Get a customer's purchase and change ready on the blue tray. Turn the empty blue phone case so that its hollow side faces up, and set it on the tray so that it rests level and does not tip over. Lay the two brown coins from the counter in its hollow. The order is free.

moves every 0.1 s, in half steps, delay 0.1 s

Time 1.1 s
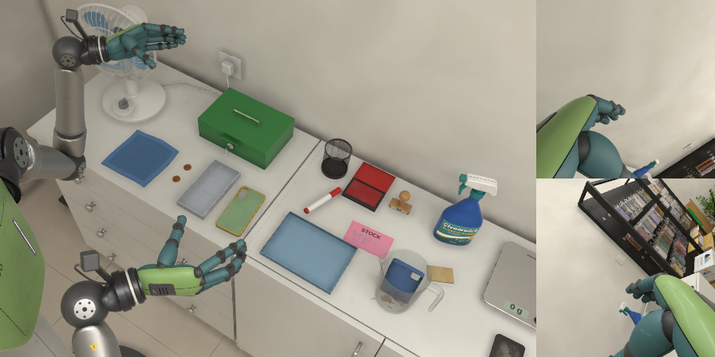C553 R485693365547506588588491453096t515488623i521606624m504606625r487607622l472604602e454747271 L451697490589501455455505411096t515512623i521394624m504394625r487393622l472396602e378780470

hold
Lm500502500
Li498500500m500519499r500511501l500502501
Li496500500m500544485r500542494l502524507
Li495500500m502555462r502563467l506554496
Lm502541456r503551448l507561468
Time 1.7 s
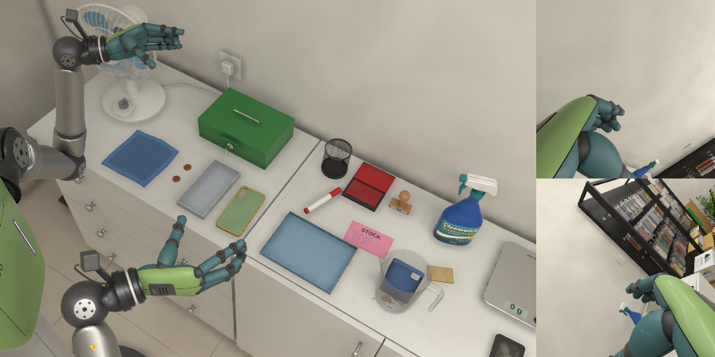C553 R485693365547506588588492453096t515488623i521606624m504606625r487607622l472604602e454747271 L451697490589501455455505411086t515512623i518395624m504427618r487422620l473411608e378780470

Li498500500m502518469l505539455
Ll501511465
Lm500501494l500499483
Li500501500m500500495r500500495
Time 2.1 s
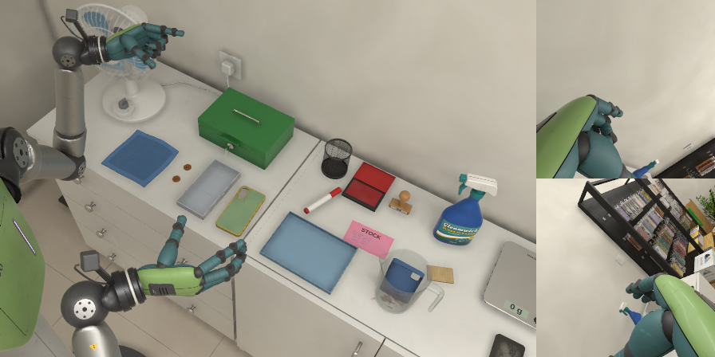C553 R485693365547506588588492453096t515488623i521606624m504606625r487607622l472604602e454747271 L451697490589501455455505411072t515512623i516395624m506456579r490460571l478461564e378780470

L507504497t500494501i500506501
L519510493501500503500t500489501i500511501
L540520483504502505500t500488501i500515501
L562530471506502509500t500487500i500514500
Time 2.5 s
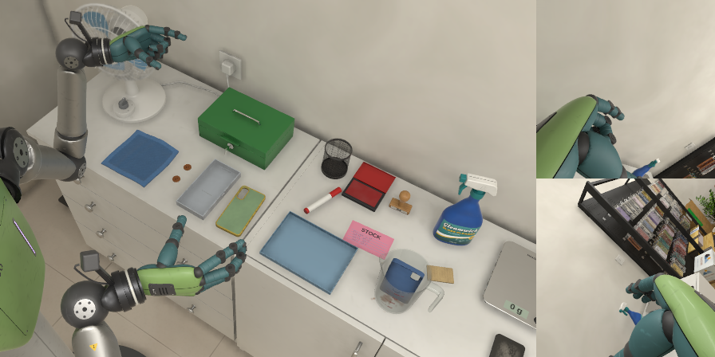C553 R485693365547506588588492453096t515488623i521606624m504606625r487607622l472604602e454747271 L454698489589502455455505411059t515504624i516404625m506456574r490460567l478461560e378780470

L576538461506502509500t500487500i500513500
L579542451506502509500t500487500i500513500
L579544444507502512500t500487500i500512500
L577544440507502512500t500489500i500505500
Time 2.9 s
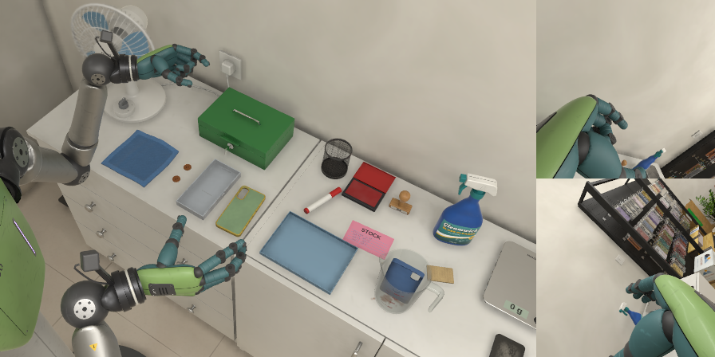C553 R485693365548506588588492453096t515488623i521606624m504606625r487607622l472604602e454747271 L471707480588511454453506412035t515489624i516421625m506456574r490460566l478461560e381782467

L575546439507504512500t500501500
L574546441507504512500t500495499i500508499m500500499r500499499l500500499
L576546442507502512500t499500500i500502500m501500500r500499500
L578544446508502510500t500499500m500500501
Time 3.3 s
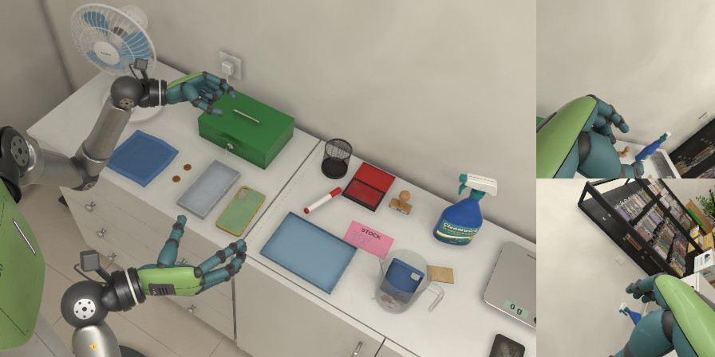C553 R485693365548506588588492453096t515488623i521606624m504606625r487607622l472604602e454747271 L488718466585521452450507414025t515482624i516428625m506456574r490460566l478461560e387783464

L580544447508502510500t501489499i501509499m500500499r500500499l501500499
L580544447507502512500t500498500i499499500m499500500r500501500l501500500
L580544447507504512500t500493499i500505499m500500499r500500499
L582546448508504513500t500504501i499494501m500500501r500500501l500500501
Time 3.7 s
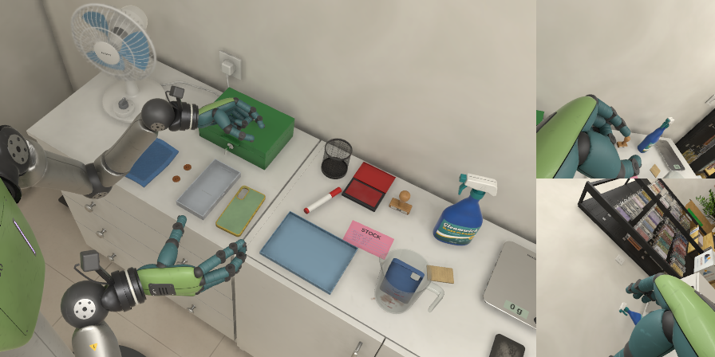C553 R485693365548506588588492453096t515488623i521606624m504606625r487607622l472604602e454747271 L505728454582531452448507415018t515476624i516431625m506456574r490460566l479461559e398783458

L583546446508502513500
L580544447507502512500
L580544447505502510500
L580546447507502512500
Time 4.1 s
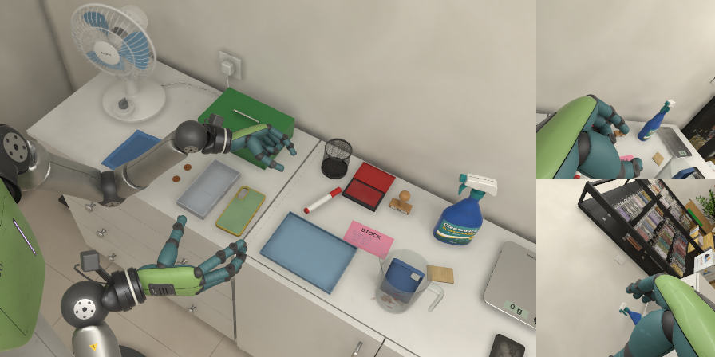C553 R485693365548506588588492453096t515488623i521606624m504606625r487607622l472604602e454747271 L523738442578541452445507417023t515479625i515427626m506456574r490460566l479461560e410782451

L581546445508502510500e550482468
L582546448508502510500
L582546448507502512500e553474470
L581546445507502512500e553464484
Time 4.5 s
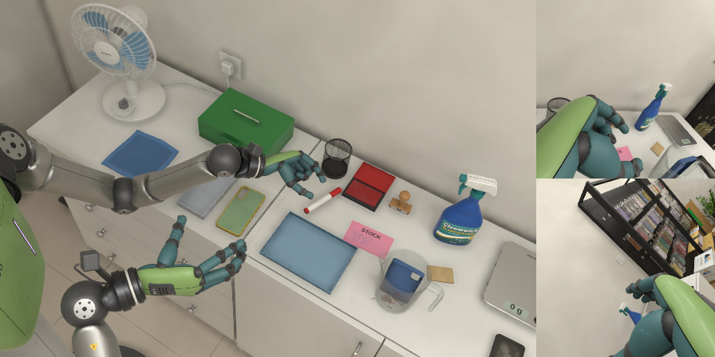C553 R485693365548506588588491453096t515488623i521606624m504606625r487607622l472604602e454747271 L541749430573550453443507418023t515479625i515427626m506456574r490460567l479461560e421778443

L580546447506502509500e552458498
L582548448503502507500e552456493
L582548448e554450490
L579548449e553448484
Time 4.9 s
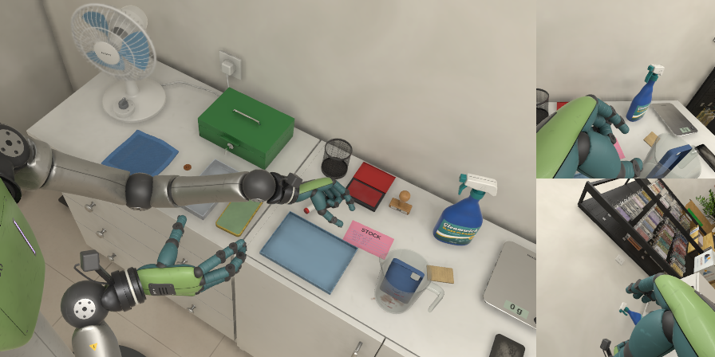C553 R485693365548506588588492453096t515488623i521606624m504606625r487607622l472604602e454747271 L559759418569556454441507420023t515479625i515427626m506456574r490460567l479461560e433770441

L575548454e551452462
L574546455e550454442
L557538463
L537526476
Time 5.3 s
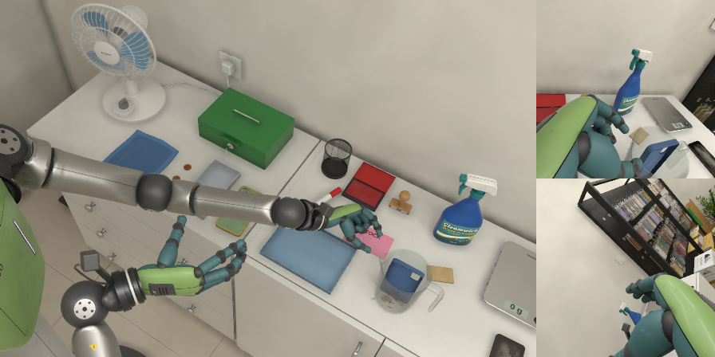C553 R485693365548506588588492453096t515488623i521606624m504606625r487607622l472604602e454747271 L575770408569556454440507420023t515480625i515427626m506456574r490460567l479461560e444759433

L520514487500498500500
hold
hold
hold
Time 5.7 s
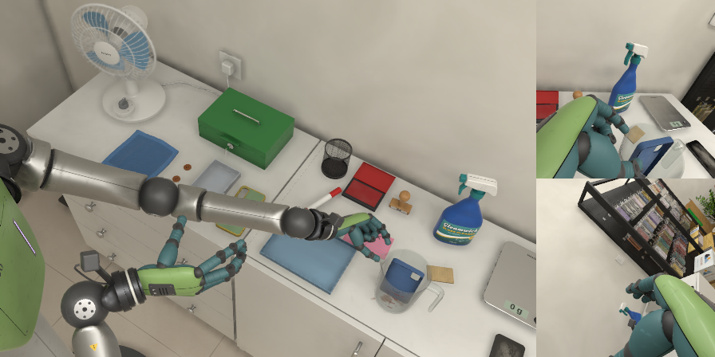C553 R485693365547506588588492453096t515488623i521606624m504606625r487607622l472604602e454747271 L579772405569556454441507419023t515480625i515427626m506456574r490460567l479461560e448754426

hold
L507506497498502499500
L512512493497502498500
L519520486495502497500
L525526480493502496500
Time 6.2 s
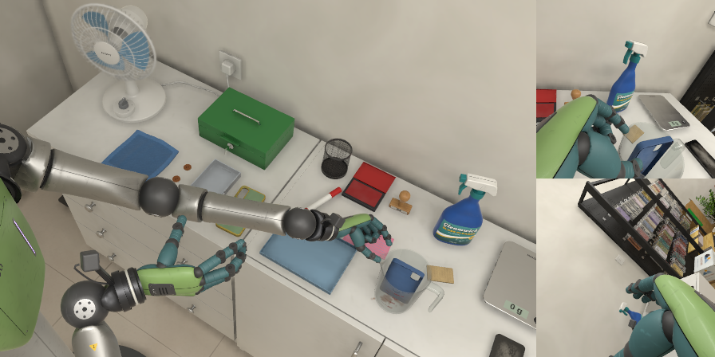C553 R485693365548506588588492453096t515488623i521606624m504606625r487607622l472604602e454747271 L580774404569555453441506420023t515480625i515427626m506456574r490460567l479461560e449753425

L525526480
L521520483498502499500
L513512487
L506506494t500497500i500502500
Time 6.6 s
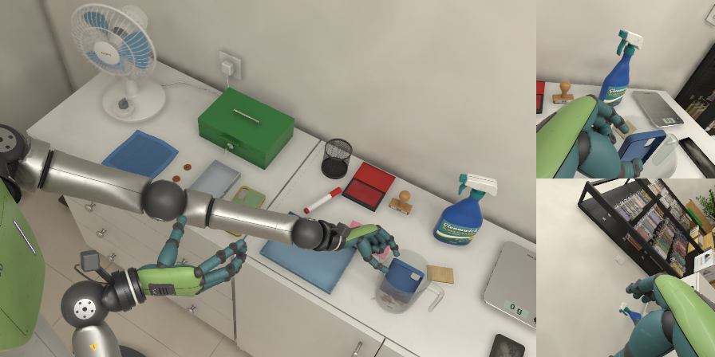C553 R485693365548506588588492453096t515488623i521606624m504606625r487607622l472604602e454747271 L585779400569552450439505421023t515480625i515427626m506456574r490460567l479461560e454744417

L502502497503500499500t500498500
L501502496506500499500t500495500i500504500
L501500496508502498500t500496499i500504499r500500499e503492502
L499500494508502498500t500491498i501509498m500500498r500500498l500500498
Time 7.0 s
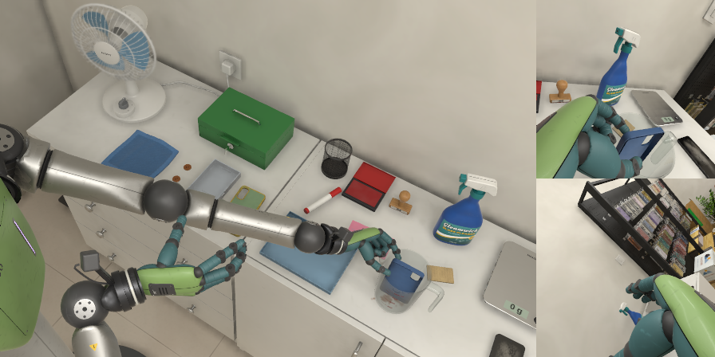C553 R485693365547506588588491453096t515488623i521606624m504606625r487607622l472604602e454747271 L586780399569553451439507421020t516477625i515429626m506456574r490460567l479461560e455740414

L499502497508502498500t500496500i500504500m500499500r500500499l500500499
L500502493508504498500t500497500i500504500m500500499
L500500493510504499500t499502501i499498501m500500501r500500501l500500501
L499500494510502499500t500497500i500504500
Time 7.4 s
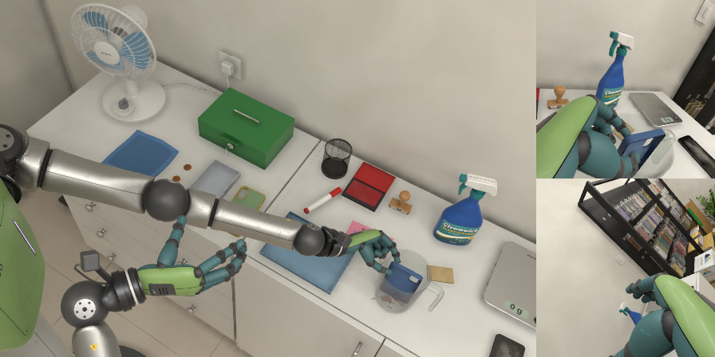C553 R485693365547506588588492453096t515488623i521606624m504606625r487607622l472604602e454747271 L586780398569555453437513423011t516471624i516435625m506456573r490460565l479461559e455739414

L500500493509502497500
L500502493509504497500t500495500i500505500
L499500494508504498500t499496500i500505500
L499500494507502500500t499496500i500505500e500500507
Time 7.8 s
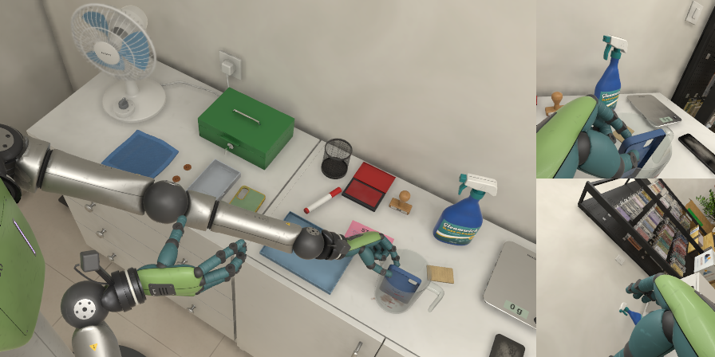C553 R485693365547506588588492453096t515488623i521606624m504606625r487607622l472604602e454747271 L586780396569557455436519426006t516468624i516438625m506456574r490460566l478461559e455739412

L498502496507502500500t500496500i501505500e502496504
L499500497506502499500t500496500i501505500e502496501
Lt501495498i501505498
L500500500501500498500t501489496i502512495m500500497r500500497l501500498
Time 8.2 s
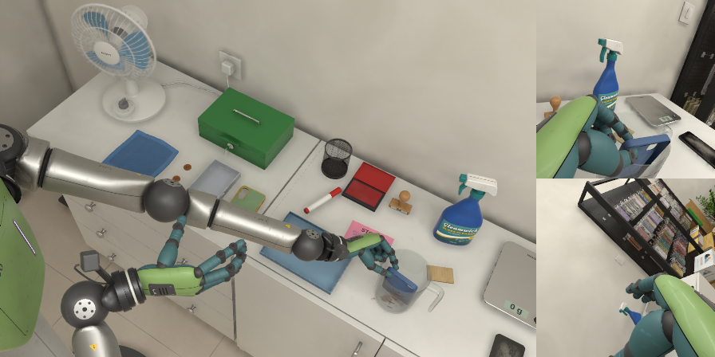C553 R485693365547506588588492453096t515488623i521606624m504606625r487607622l472604602e454747271 L586780396569559457435524428000t515464625i516443626m506456574r490460566l478461559e455739413

Lt502483493i503518492
Lm500500497r500500497l501500497
Li502514494m500500497r500500497l501500497
Lm500500497
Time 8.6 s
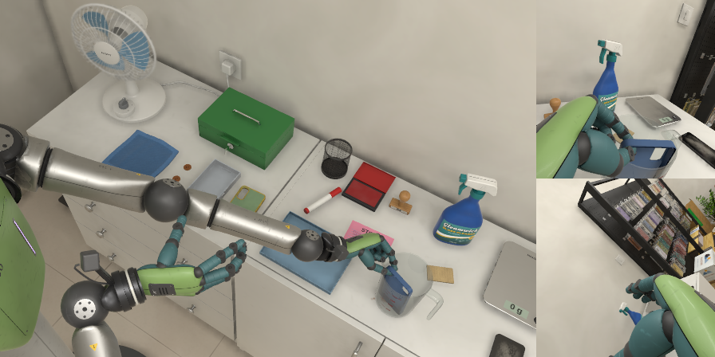C553 R485693365547506588588492453096t515488623i521606624m504606625r487607622l472604602e454747271 L586780396569559458435524428000t515460623i517447624m506456571r490460563l479461557e455739413

Lm500500497r500500497l500500498
Lm500500497r500500497l500500498
hold
L500498500t502488496m500500497r499499497l500499498
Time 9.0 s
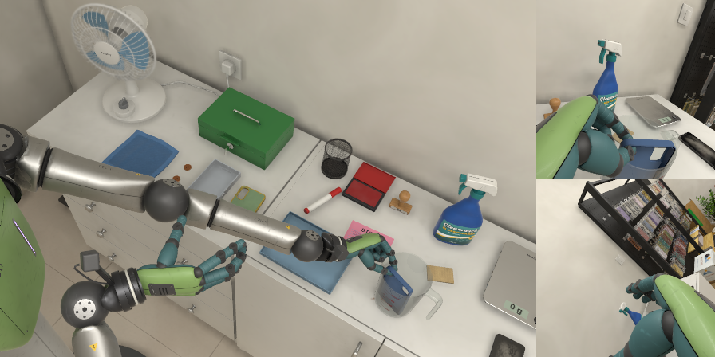C553 R485693365547506588588492453096t515488623i521606624m504606625r487607622l472604602e454747271 L586780396569559458435524428000t515460623i516447624m506456568r491460560l479461554e455739413

L501494503
L501484506m500500497l500499498
L502468508
L502448511m500499498r500499499l500499499e502494552
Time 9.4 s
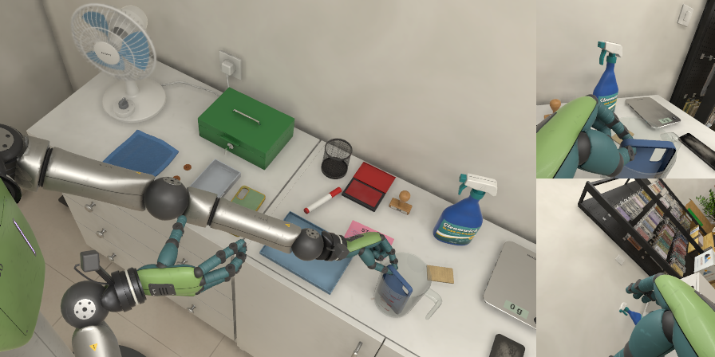C553 R485693365547506588588492453096t515488623i521606624m504606625r487607622l472604602e454747271 L586778396569559458435524428000t515460623i517447624m506456565r490459557l479460552e455740416

L501424510
L501406506
L499398502r500498499
L500394500499502502500
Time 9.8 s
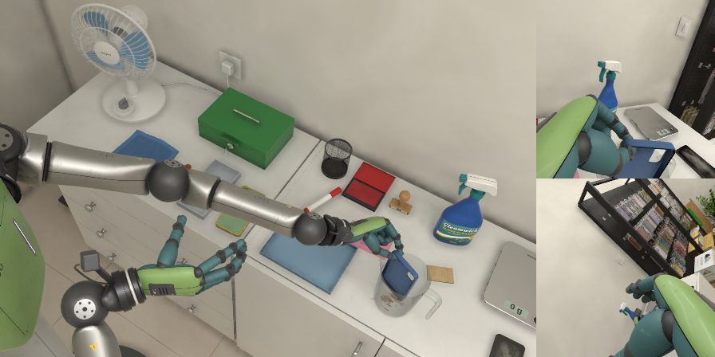C553 R485693365547506588588491453096t515488623i521606624m504606625r487607622l472604602e454747271 L586763398569559458435524428000t515460623i517447624m506455563r490459556l478459551e456737427

L499400502501504503500e509454530
L495414504499510504500
L490436508499518509500
L483456511500528512500
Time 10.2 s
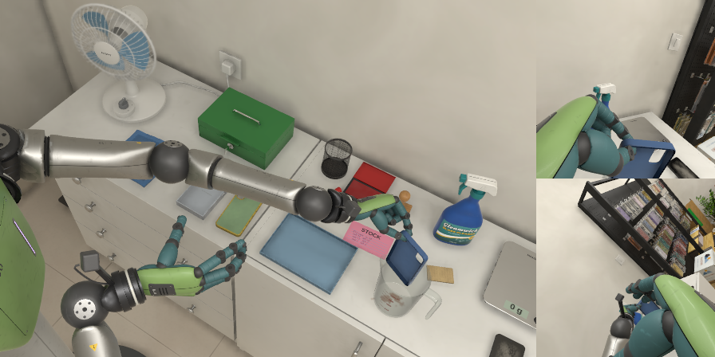C553 R485693365547506588588492453096t515488623i521606624m504606625r487607622l472604602e454747271 L585742398566560455432523430000t515460623i517447624m506455563r490457556l478459551e457729434

L475478512500532514500
L469488515502534516500
L464498515502536516500
L461504515502536516500
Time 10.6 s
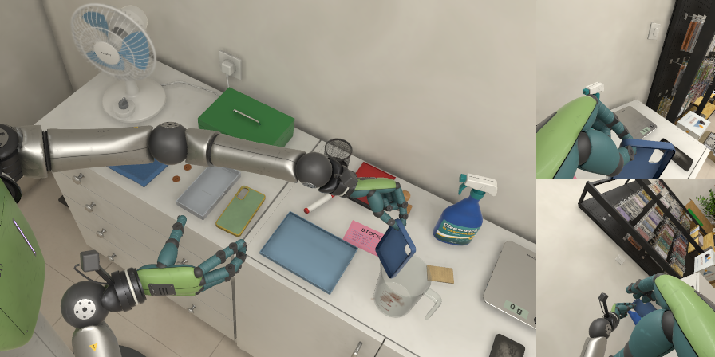C553 R485693365547506588588491453096t515488623i521606624m504606625r487607622l472604602e454747271 L580735400549566443416516447000t515460623i517447624m506455563r490457556l478459551e456724443

L458510513505536515500
L455512511506538513500
L450514511506538513500
L449516509507536514500
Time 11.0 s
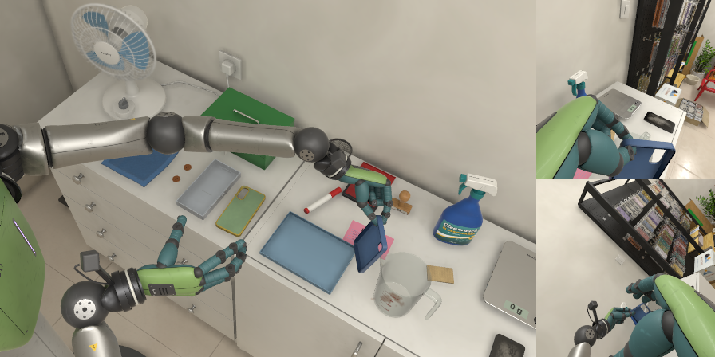C553 R485693365547506588588492453096t515488623i521606624m504606625r487607622l472604602e454747271 L570737403524572435404507472000t515460623i517447624m506455563r490457556l478459551e454724450

L450518508509536515500
L448520507510536514500
L446518506510534511500
L446520506510534511500
